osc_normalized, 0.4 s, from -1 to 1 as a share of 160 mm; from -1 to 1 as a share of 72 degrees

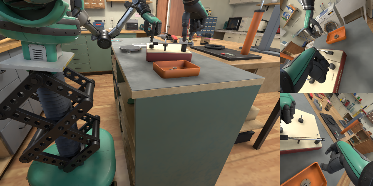R 581 -120 992, -1 1 -100, 84 55 0, 22, tips 15 21 125, 15 73 125, 6 44 74, -10 40 66, -21 39 60. L 488 81 962, 4 -9 -100, -48 87 -10, 0, tips 21 -44 80, 18 -48 124, 6 -44 74, -10 -40 66, -23 -38 60. Base. Camera 233 -687 1057, 21 86 -47, 97 -24 1

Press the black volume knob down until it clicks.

[0.000, 0.000, 0.000, 0.000, 0.000, 0.000, 0.54, 0.000, 0.000, 0.000, 0.000, 0.000, 0.000, 0.000, 0.000, 0.000, 0.000, 0.000, 0.000, 0.000, 0.000, 0.000, -0.004, 0.001, -0.103, 0.000, 0.000, 0.000, 1.00, 0.000, 0.000, 0.000, 0.000, 0.000, 0.000, 0.000, 0.000, 0.000, 0.000, 0.000, 0.000, 0.000, 0.000, 0.000, 0.000, 0.000, 0.000]
